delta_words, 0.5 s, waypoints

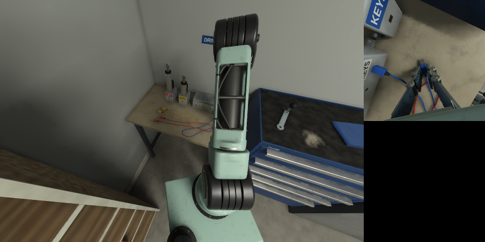R 259 691 498, 13 99 3, 32 -1 -95, 15. Camera 713, 0 79 61, 100 0 0

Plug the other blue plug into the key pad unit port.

R right 12 up 41 near 3 ccw 13 close 15
